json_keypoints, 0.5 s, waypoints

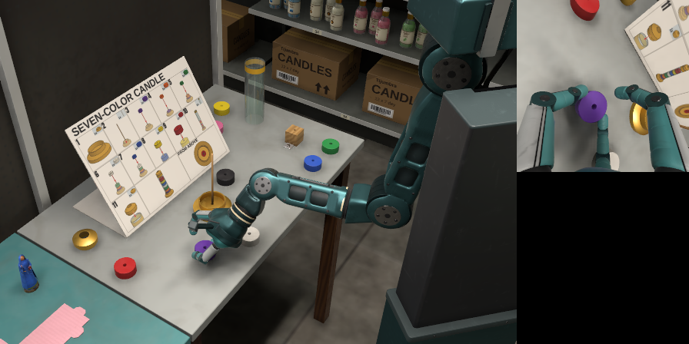R 280 417 43, 45 47 -76, 86 -45 22, 50, tips 0 -35 152, 25 15 151, -31 18 152. Base. Camera -740 526 1114, 74 -18 -64, -22 -98 1
{"arm": {"points": [226.4, 360.1, 133.9, 249.7, 432.9, 35.0, 310.4, 400.9, 50.8], "thumb": [0.0, -34.8, 152.2], "index": [25.5, 14.7, 150.8], "middle": [-31.4, 18.1, 152.2]}, "base": [0.0, 0.0, 0.000]}

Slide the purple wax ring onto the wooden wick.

{"arm": {"points": [226.0, 359.7, 191.0, 259.1, 427.4, 94.6, 300.2, 405.7, 105.3], "thumb": [0.0, -20.9, 148.0], "index": [15.8, 9.5, 146.7], "middle": [-15.8, 8.6, 146.6]}, "base": [-0.1, 0.0, 0.000]}
